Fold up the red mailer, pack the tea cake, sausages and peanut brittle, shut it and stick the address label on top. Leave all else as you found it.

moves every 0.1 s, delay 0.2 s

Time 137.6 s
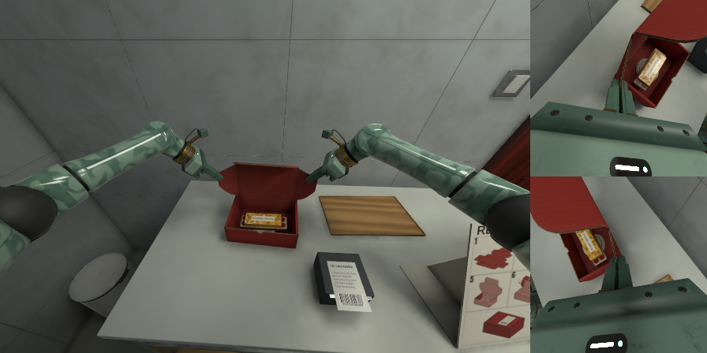C538 R539600367442578525543503590003e606561290 L464603368558578525543497410002e402560289 E501538

R492504487498534499500 L509498483499467501500
R490504488498534499500 L511498485499467501500
R489504490498534499500 L513499487500466501500
R489503491499533499500 L513498488501466501500
R488504491502531499500 L513499488503468500500
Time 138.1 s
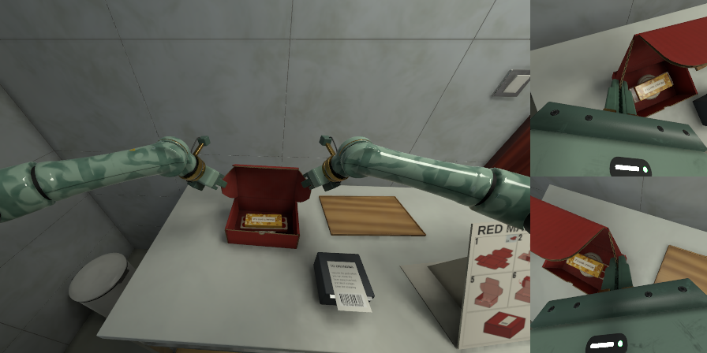C538 R535600360469578554587501549003e610554288 L469603358532579552586499448003e395552285 E501538

R488505490506528500500 L513501487506472499500
R490507487510522500500 L511504484511478499500
R493509484514515500500 L508507482515483499500
R496512481519508500500 L506511480519491499500
R498514479522502500500e499522498 L503514479522497499500
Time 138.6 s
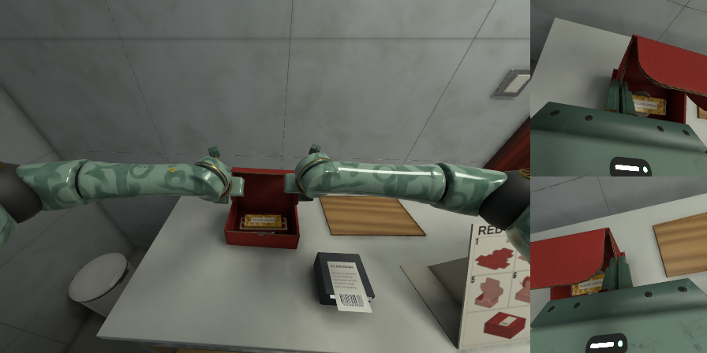C538 R529601355502573569600500497003e596553295 L476604351500573568600500500002e408551293 E501538

R499516480522499500500 L502517480523500500500
R499517483522499499500 L501518483523501500500
R499515487518500500500 L502516487519501500500
R499512490513500500500 L501513491513501500500e503531490
R499507494507500500500 L501508495507501501500
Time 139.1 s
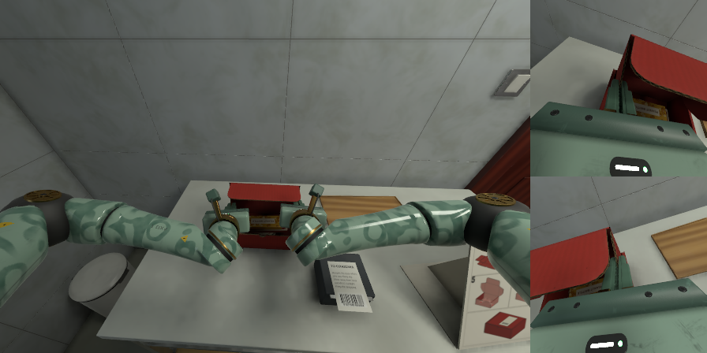C538 R528608346506539592600504492003e594567294 L477611341494540591600496509002e412567292 E501538

hold
hold
hold
L501501499499500501524
hold
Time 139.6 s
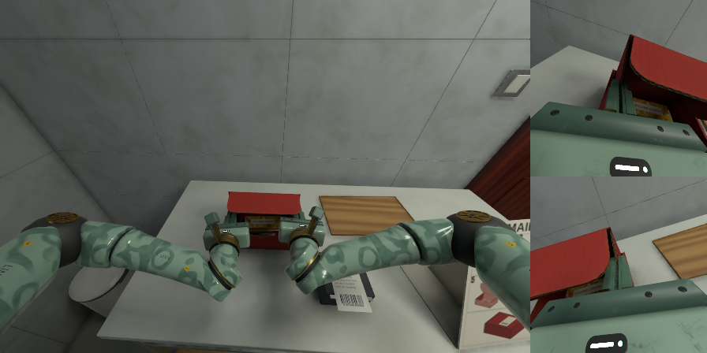C538 R528611343506527596600505493003e593573292 L477615339494527596600495508002e413576290 E501538

hold
hold
R501501499 L499497498497503501500
L497491493493507503500
L487486492486509508500
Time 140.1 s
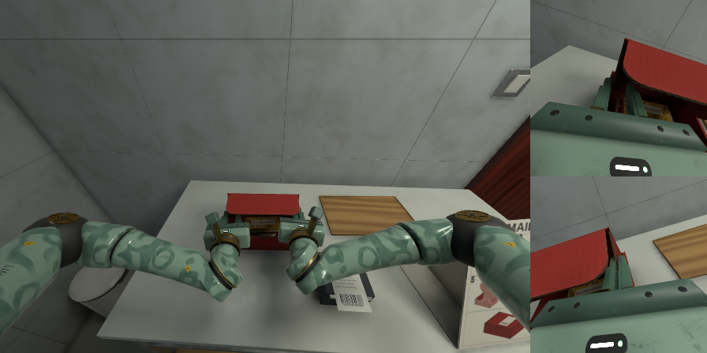C538 R527611343505527596600505493002e593573292 L477615339494529596600496508027e413576290 E501538

L469484495478510514500e461445492
L464480499474512517504e460433486
Re502504498 L472474501473515518500
L485469502474517517506
L494465503475519517500
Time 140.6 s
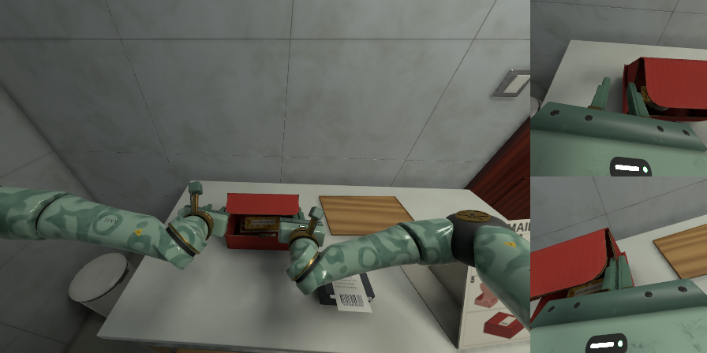C538 R528611343505527596600505493003e593573292 L466606336503559581598516485030e398553286 E501538

L498463504476520517506
L500462504477521516500
L506468505477522514514
L514478506478525512500
L523489508478527509518
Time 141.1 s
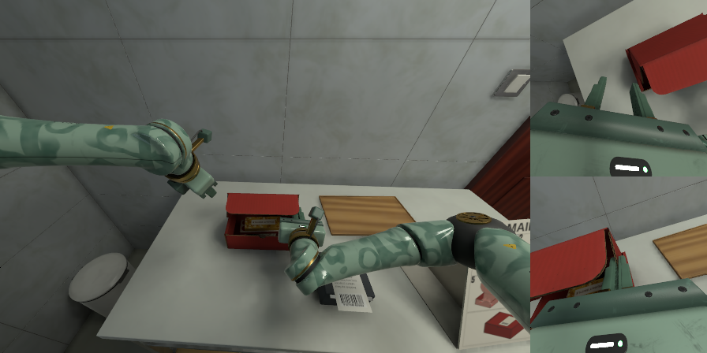C538 R528611343505527596600505493003e593574292 L462587338504589546577527442055e396528281 E501538

L530497509479528506500
L534501510480529504518
L534502511480529504500
L531507510481526503512
L528515510482523502500
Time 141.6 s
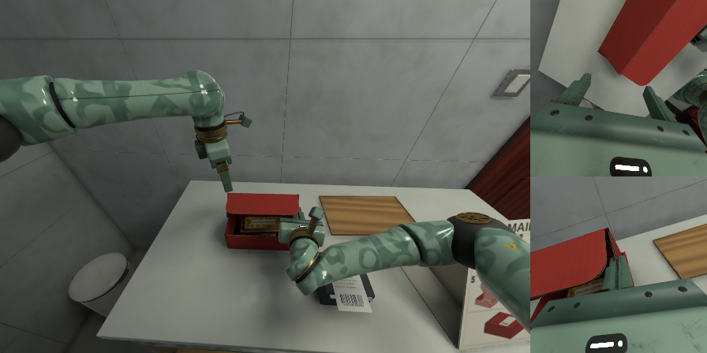C538 R528611343505527596600504493003e593574292 L476584344504600506533504406092e416525293 E501538

L521522508485517501500e557531511
L514526505489509500500e543534506
L508527504492504500500e534532501
L505526504494502500500e534528498
L504522502496502500500e528520497
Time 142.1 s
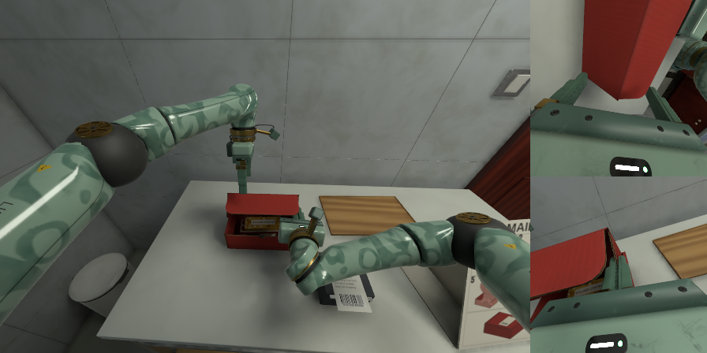C538 R528611343505527596600505493003e593574292 L488594348500597476501476403104e447539301 E501538

L501516500e511512499
L499511500e500508501
L499509500e499507501
L499506500e500505501
L500503500e499502501
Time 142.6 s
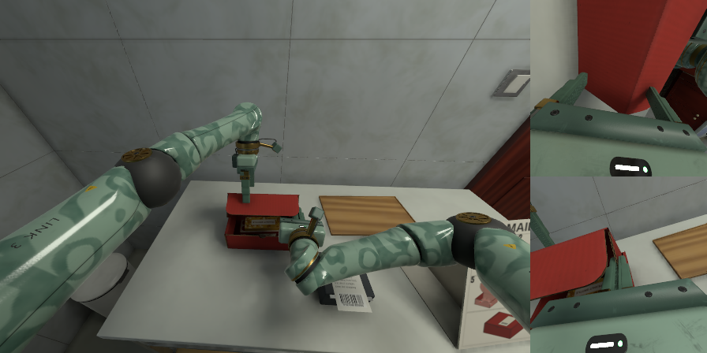C538 R528611343505527596600505493003e593574292 L490603349500596471498471404104e458549301 E501538

Le499501501
L500500500500500500500
hold
hold
hold
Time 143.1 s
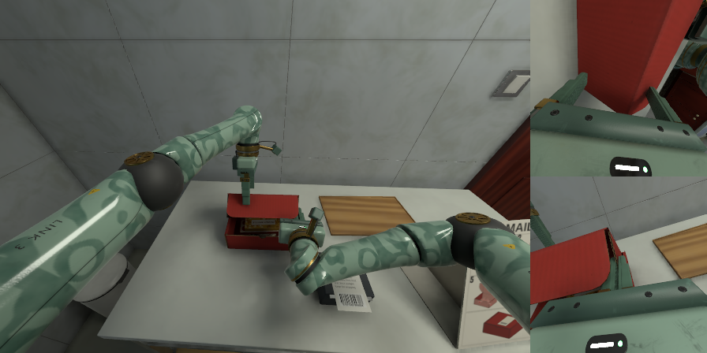C538 R528612343505527596600505493003e593574292 L490605349499595470498470405104e458551301 E501538

R501500500499501500523
hold
R500499500500500501500
L500500500
R500498494498498499500
R500496484494496497500
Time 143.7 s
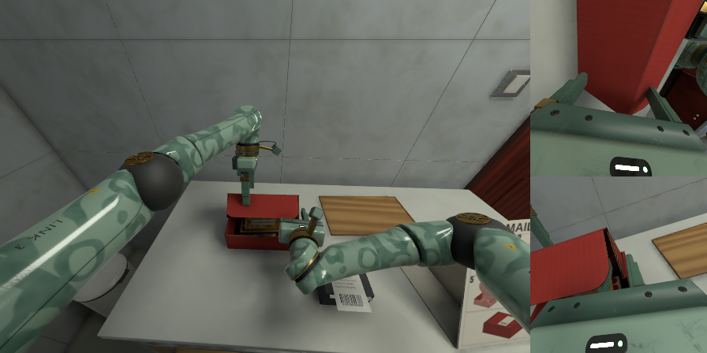C538 R528612343506528596600505493026e593574292 L489605349499595470498470405105e458551301 E501538

R509492480487493494500
R525489483480491489500e534461495
R534488491476489487504e541447489
R533489498474486488500
R526489503474483491507
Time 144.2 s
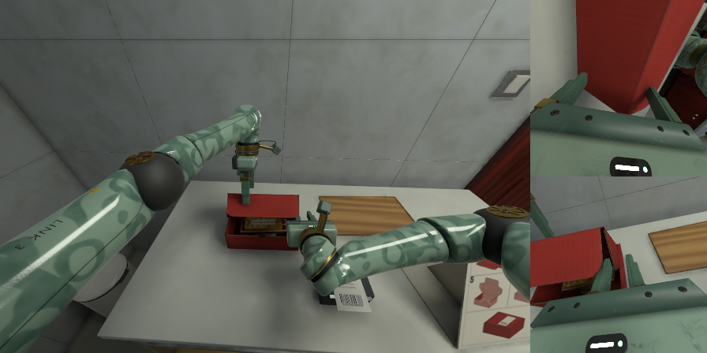C538 R533608337500544590600494502026e602565290 L489604349499595470498470405104e458550301 E501538

R518490506475480493500
R513490509477479495505
R512489509479480496500
R510490507482483497500
R507493504487487497500
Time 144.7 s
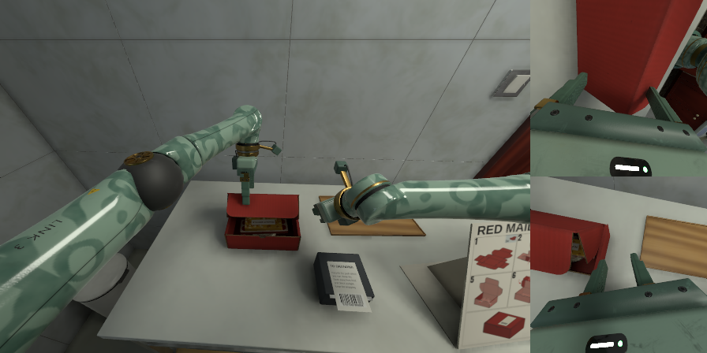C538 R546603339487580559591486539042e618543281 L489605349499595470498470405105e458551301 E501538

R504496502492492498500
hold
R500500499500499500503
hold
hold
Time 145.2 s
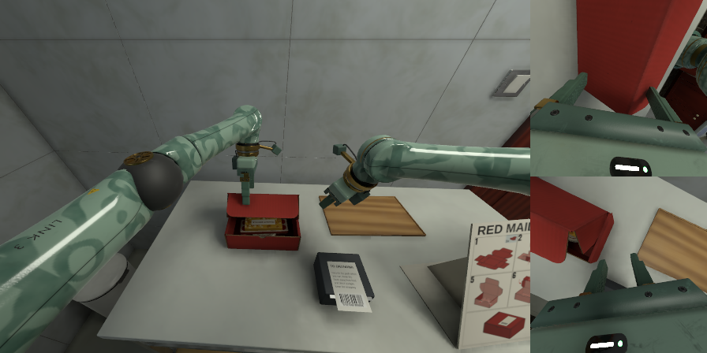C538 R549600341481591537580493559042e618538280 L489605349499595470498470405105e458551301 E501538

hold
hold
L498504498501499500500
L497509494501498500500
L497513492500498500500
L498515492500499500497
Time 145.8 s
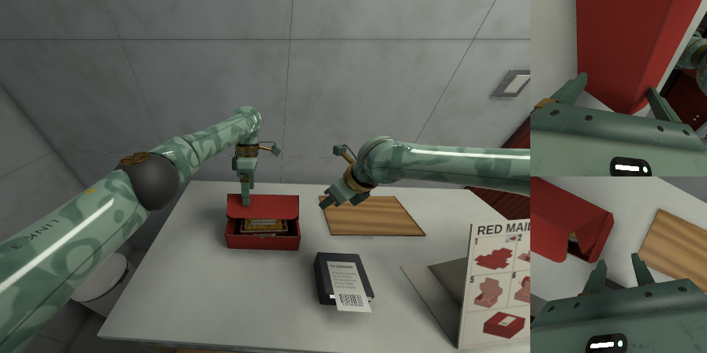C538 R549600341480590538580492559045e618538280 L489606349499596471499471404105e456551301 E501538

L499517493
L499517494501500500494
L499515497505500500500
L500512499509500500492
L499509500510500500500
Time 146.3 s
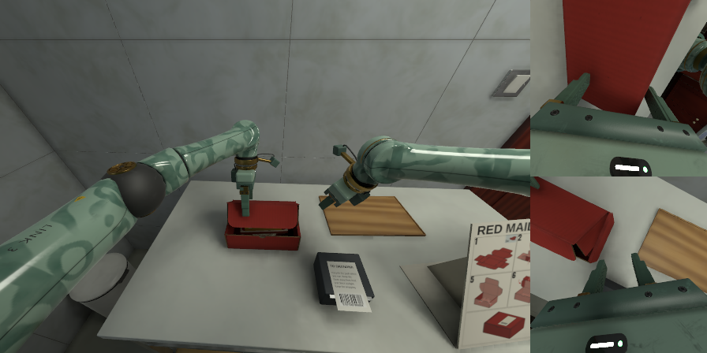C538 R549600341481590538580492559045e618539280 L489614345500596471500471404096e448556301 E501538

L499508501509500500494
L499508502509500500500
L500508501508500500500e487501499
L499509500508500500500
R499500501500499500506 L499509499509500500500
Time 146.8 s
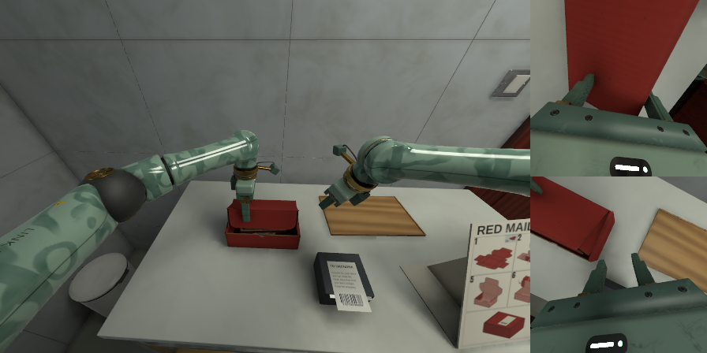C538 R549600341481590538580492559045e618539280 L489618345500599488500488401083e438559301 E501538

R492500503500493500500 L499510498510500500500
R484499505499485501514 L499510498510500500503
R475499507499476502500 L499509498509500500500
R467500509500469502514 L499508498506500500500
R464500511500465502500 L499506497
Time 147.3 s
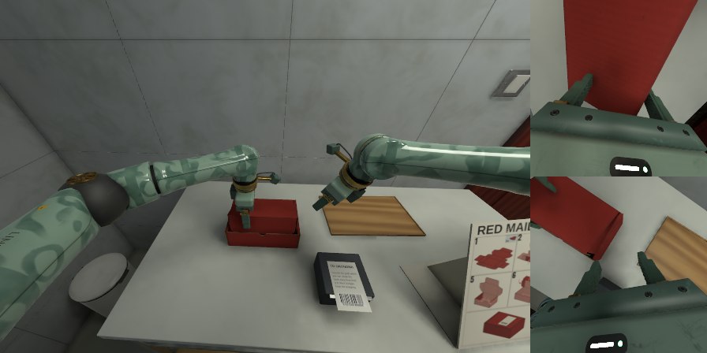C538 R544600343474591533570494571065e617539282 L489622343500600506500506400087e430560300 E501538

R464500511500464503513 L499505497498500500500
R466503509500466503500 L500505497496500500500
R470508507500470502500 L500505497495500500503
R481515505500481501500
R494520502501493501500 L499502499
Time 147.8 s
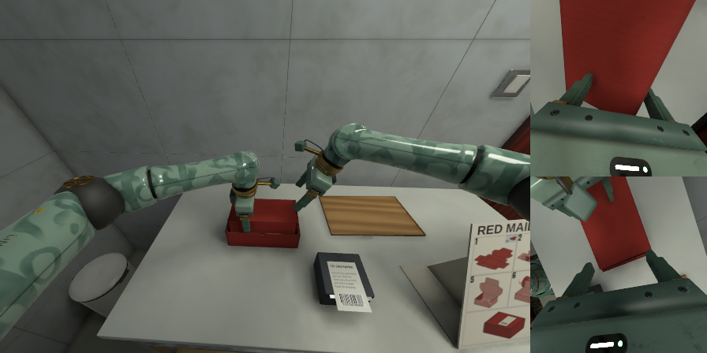C538 R525601347456589509514497599092e604547292 L489624342500600509500509400088e428562299 E501538

R500514500
hold
hold
L500501499
hold
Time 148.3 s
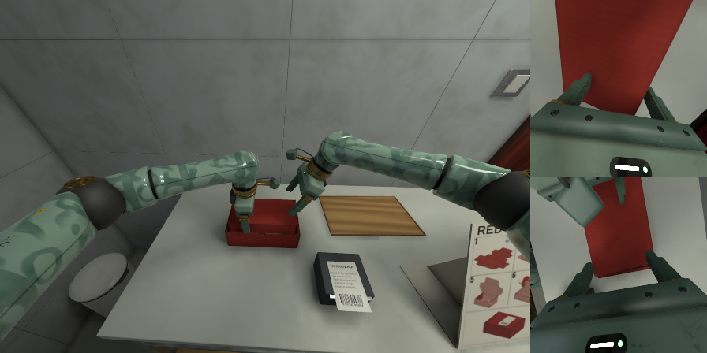C538 R522608348454589505502496600092e598553295 L489625342500600507500507400091e428562299 E501538

hold
L500500500500500500500
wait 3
R500509501 L499500499497500500509
R500519504 L499501498495500500519
R500525505 L500501498495500500500
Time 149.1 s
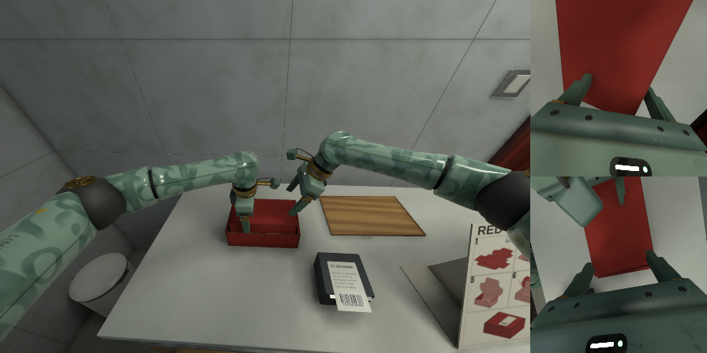C538 R522608348455589505503496600092e598553294 L489625342500600507500507400092e429562299 E501538

R500524504 L500500499496500501500
R500519502 L500503498
R500515501 L500504499
R500512501
R500511500
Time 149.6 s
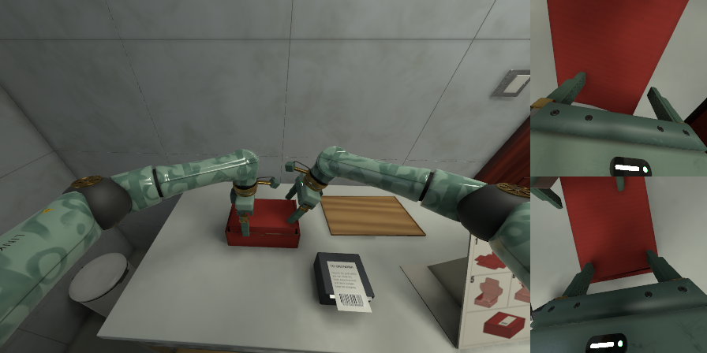C538 R522620350454589504503497600092e595560295 L488626341500600500500500400110e431562299 E501538

R500509500
R500508500
R500508500
R500506500
R500503500
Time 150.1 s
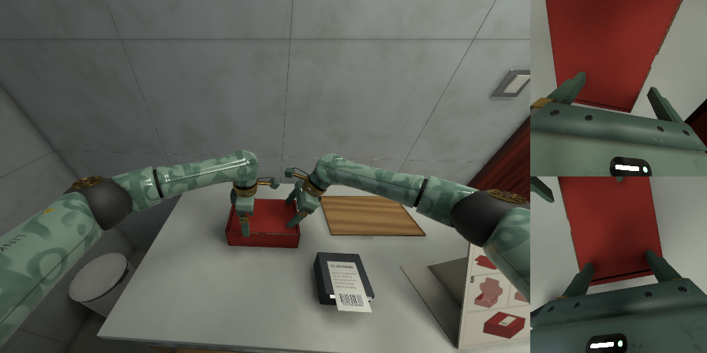C538 R522625350455589504503497600092e594563295 L488626341500600500500500400110e431562299 E501538

hold
R500502500
hold
R500500500 L500498500
R500491500 L500487500
R502479499500501499500 L502473500501501499491
R509466491499502498500e514476498 L511459499507502499500
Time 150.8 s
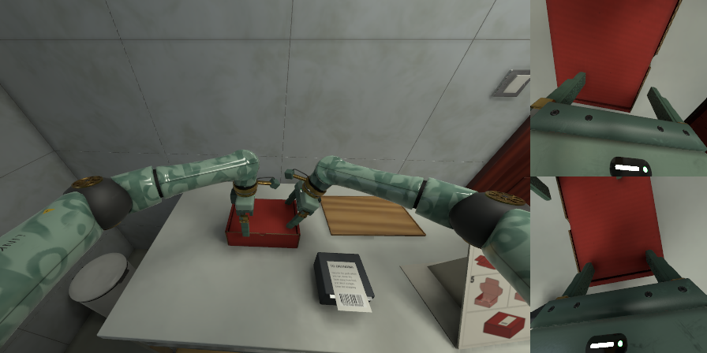C538 R522626350455589505503496600092e594564294 L489625341500600500500500400110e431562299 E501538

R519461482497503497500e523470493 L521452499515504499478
R530466473496504495500 L534460499524506498500
R537474466495505493500 L544472500531507497483
R538479465494506493500 L547479500533507497500
R536481468494505494500 L545481499531507496493
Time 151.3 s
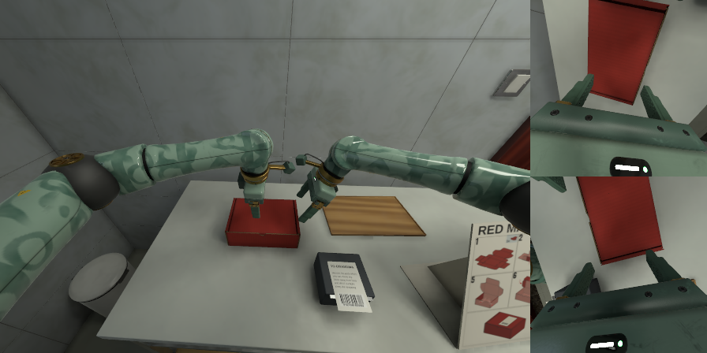C538 R532609342461592504508499600092e604552291 L500605342503596527493528404070e430552301 E501538

R527486475496504495500 L535485498523506497500
R517491483497503496500 L523489498516504498500
R509495491 L511494500509502499500
hold
hold
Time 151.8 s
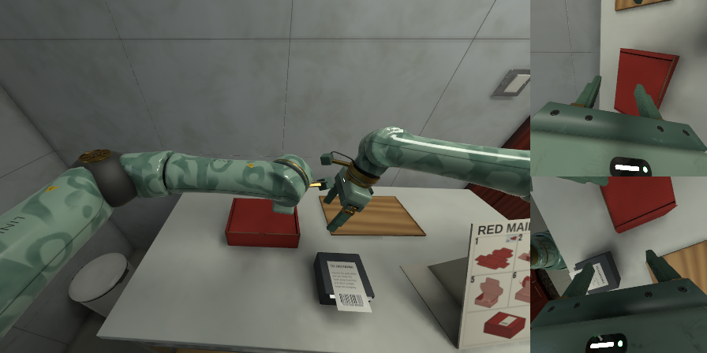C538 R547601329469595501517505598092e617544282 L518597341512575565487566426059e440550302 E501538

hold
hold
hold
L499500500
hold
L499500499
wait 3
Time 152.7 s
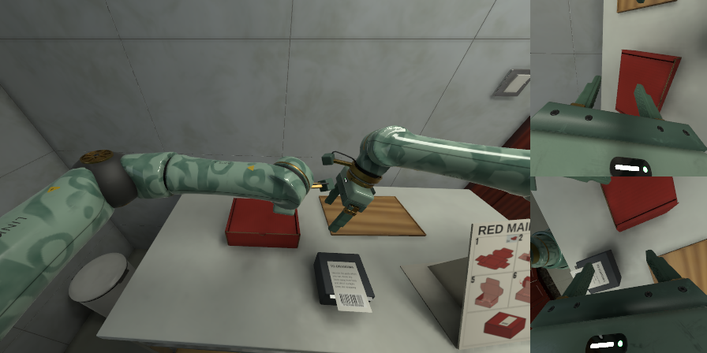C538 R547601329469595500517505598092e618543281 L518597341512574566487567427059e440551302 E501538

B497499500
B488496500
B476492500
B464488500
B454485500
B449483501
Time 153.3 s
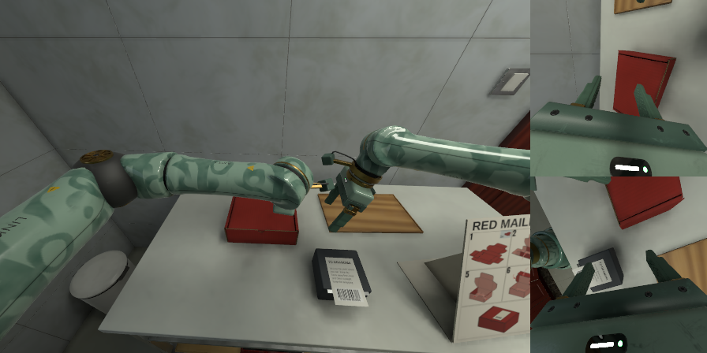C538 R547601329469595500517506598092e618543280 L519597341512575565487567427059e440551301 E501538

L500499499 B448482501
B449482500
B453484500
B462487500
B473491500
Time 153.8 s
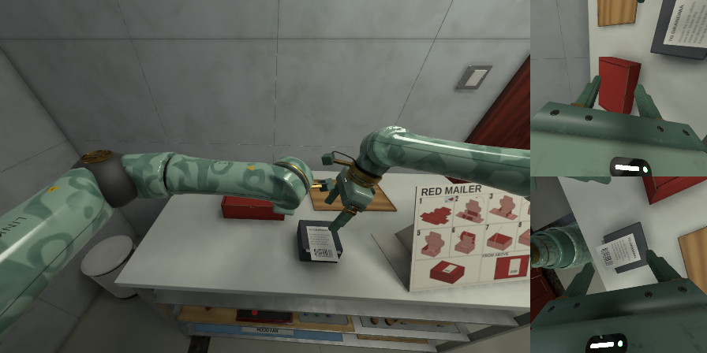C538 R547601329469595500517505598092e618543281 L518597342512574566487567427059e440551302 E501538

B485495500
hold
hold
hold
hold
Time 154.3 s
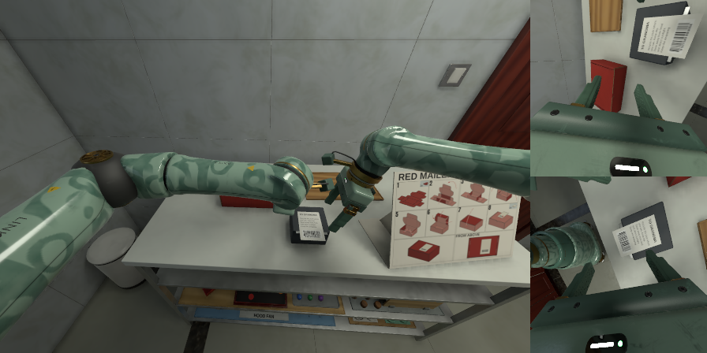C538 R547601329469595500517505598092e618543281 L518597342512574566486567427059e440551302 E501538

hold
L508506492501501498496
L517515484502502495487
L527523473503503491500
L535528465503503489491
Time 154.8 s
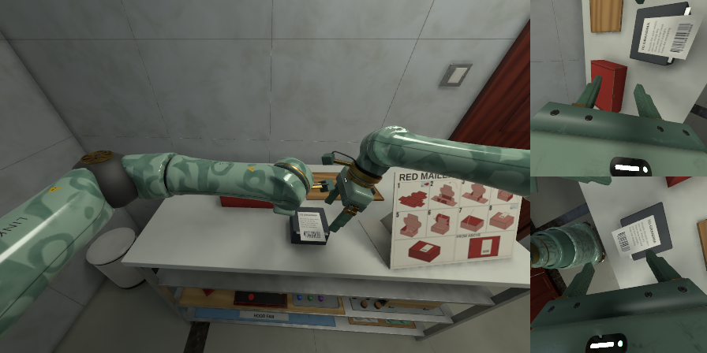C538 R547601329469595500517505598092e618543281 L520598341513574566487567427055e441552302 E501538

L537530463504504489500
L535528465504504489496
L527522472503503491500
L518515481502502494500
L509507491
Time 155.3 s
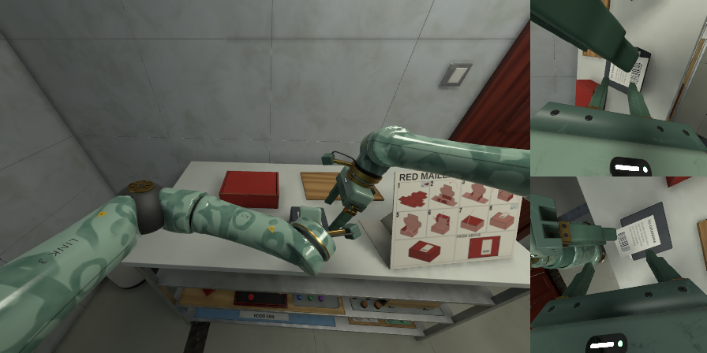C538 R547601329469595500517505598092e618543281 L537612324530566569496573432033e451567299 E501538

L502502497500501499500
hold
hold
L499509503503501500500
L498519507506502500500
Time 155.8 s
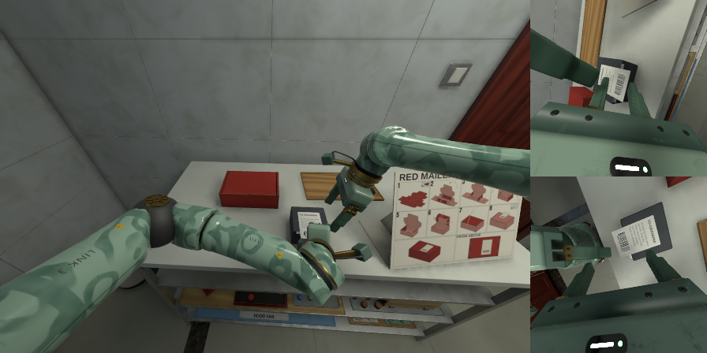C538 R547601329469595500517505598092e618543281 L542616319535563569499575433033e454571298 E501538

L497524511509502500500
L497523514510502499500
L498515515507501499500e500504499
L499505513504500500500
L500500508
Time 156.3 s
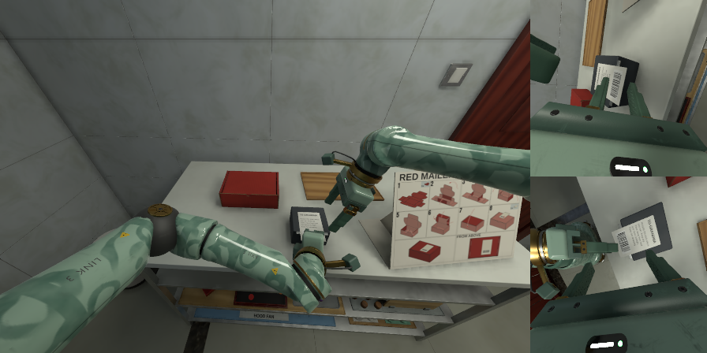C538 R547601329469595500517505598092e618543281 L542626323538554575498582443033e453577296 E501538

hold
hold
L500499499500500500467
hold
hold
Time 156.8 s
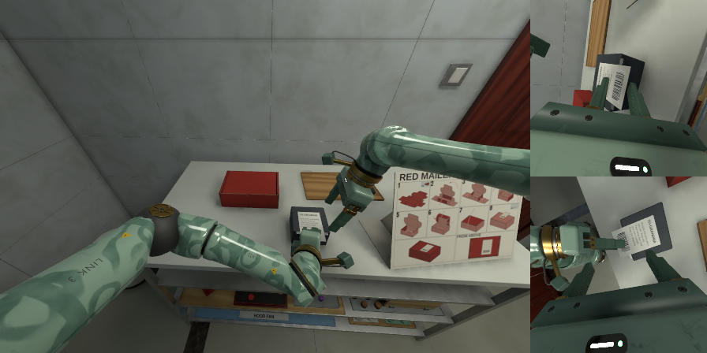C538 R547601329469595500517505598092e618543281 L541627327538551577497584445033e453576296 E501538

L500503503
hold
hold
hold
L500501503
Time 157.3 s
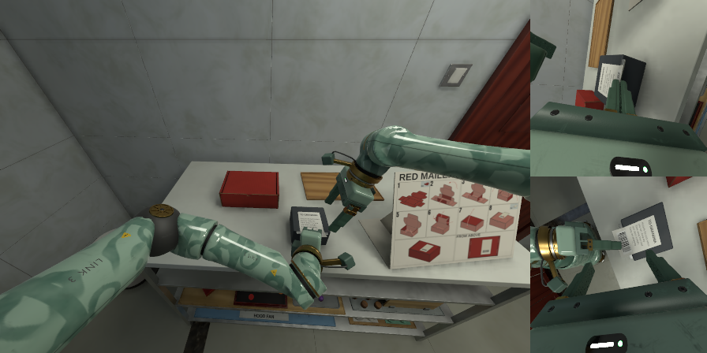C538 R547601329469595500517505598092e618543281 L541626327538550578498585447001e453576297 E501538

L500497505496500501500
L500492506494501501500
L501487507494501501500
L501483506495500501500
L500481505495500500500e498482505
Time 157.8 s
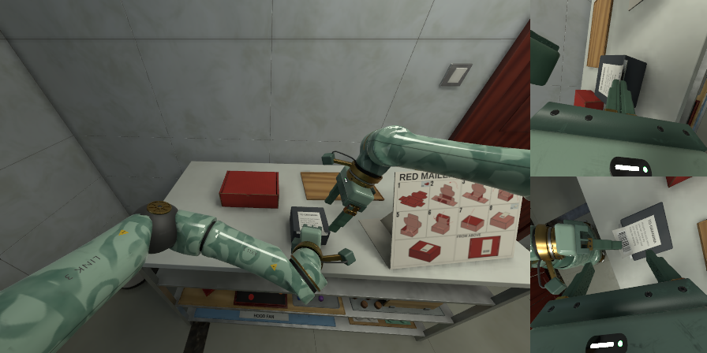C538 R547601329469595500517505598092e618543281 L541624328538553576498582443000e452574297 E501538

L500478504495500500500
L500474503495500501500
L498469500493500501500
L494466498491499502500
L480469505493498507500e489468505
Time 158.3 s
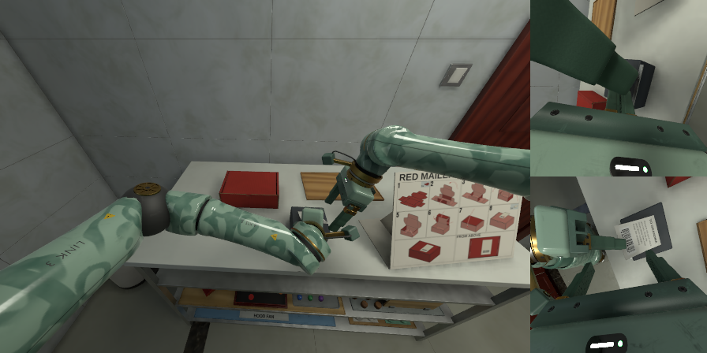C538 R547601329469595500517505598092e618543281 L541613331537560571497577436000e451565300 E501538

L467474514495496511500e484466504
L460482520497495513500
L460489521499496513500
L468493518500497511500
L478495513500497508500
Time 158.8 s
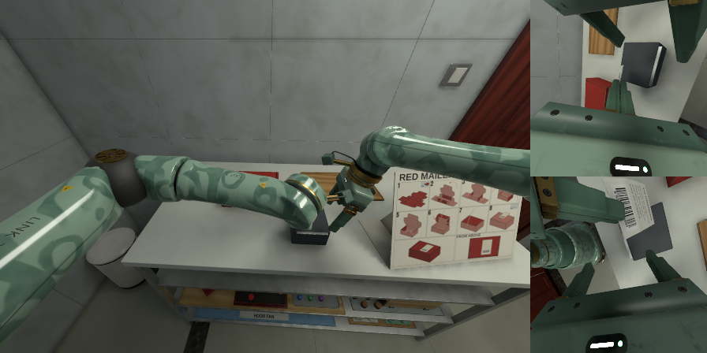C538 R547601329469595500517505598092e618543281 L529598335525572565490568428000e444549302 E501538

L489497506
hold
L499499500
hold
hold
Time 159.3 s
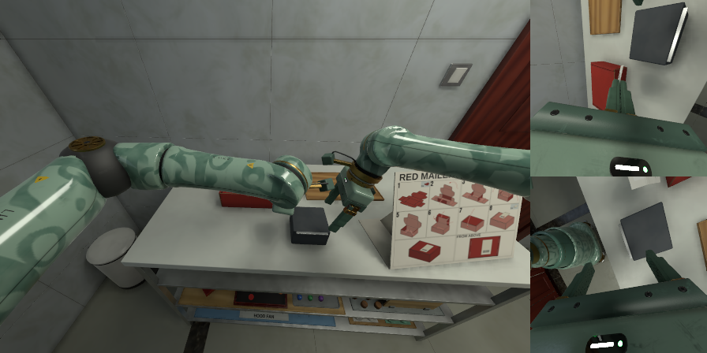C538 R547601329469595500517505598092e618543281 L519596341514575565485567427000e440545302 E501538

L500500499 B502500500
B505501500
B509503500
B513503500
B516504500
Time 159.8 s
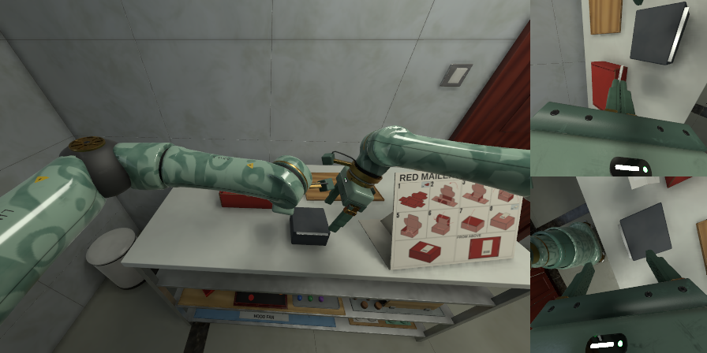C538 R547601329469595500517505598092e618543281 L519596341514574565485567427000e440545302 E501538

B518505501
B520505501
B522505500
B523505500
B523506500
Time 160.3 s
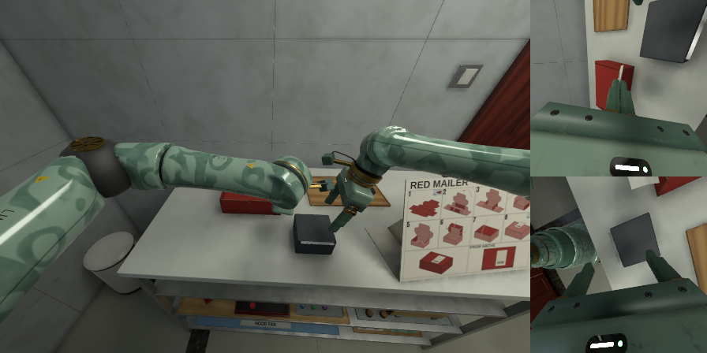C538 R547601329469595500517505598092e618543281 L519596341514575565485567427000e440545302 E501538

B523506500
B522505500
B520505501
B517504501
B515504500
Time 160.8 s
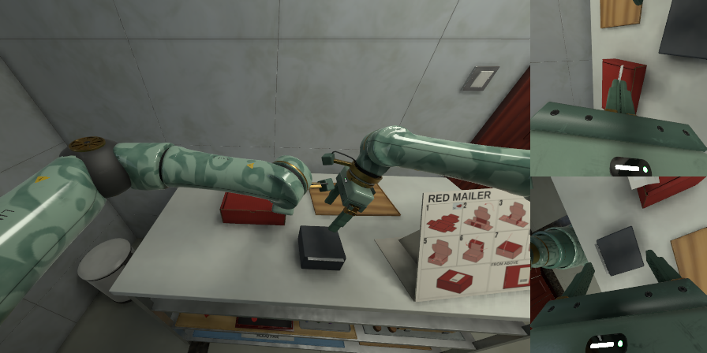C538 R547601329469595500517505598092e618543281 L519596341514575565485567427000e440545302 E501538

B512503500
B508502500
B504501500
hold
hold
